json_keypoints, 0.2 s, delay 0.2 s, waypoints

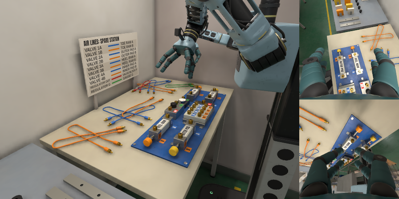R 390 -419 221, -20 42 -89, -90 -44 0, 26, tips 19 -21 131, 19 21 131, -19 21 131, -19 -21 131. L 346 201 315, 22 60 -77, 94 -35 0, 112, tips 19 66 131, 19 -66 131, -19 -66 131, -19 66 131. Base. Camera 157 868 495, 37 -84 -40, -92 -40 -2
{"right": {"points": [414.1, -469.0, 327.3, 410.6, -409.1, 220.9, 369.4, -429.1, 220.9], "thumb": [18.6, -20.8, 131.2], "index": [18.6, 21.2, 131.2], "middle": [-18.6, 21.2, 131.2], "ring": [-18.6, -21.2, 131.2]}, "left": {"points": [319.0, 128.7, 406.4, 407.6, 178.2, 314.6, 284.1, 223.9, 314.5], "thumb": [18.6, 66.1, 131.1], "index": [18.6, -66.1, 131.0], "middle": [-18.6, -66.1, 131.0], "ring": [-18.6, 66.1, 131.0]}, "base": [0.0, 0.0, 0.000]}

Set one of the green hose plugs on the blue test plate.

{"right": {"points": [442.9, -487.9, 300.6, 406.8, -429.4, 199.6, 378.0, -465.4, 199.6], "thumb": [18.6, -20.7, 131.3], "index": [18.6, 21.7, 131.5], "middle": [-18.6, 21.7, 131.5], "ring": [-18.6, -21.7, 131.5]}, "left": {"points": [318.8, 129.5, 406.4, 407.4, 179.1, 314.5, 283.8, 224.7, 314.5]}}
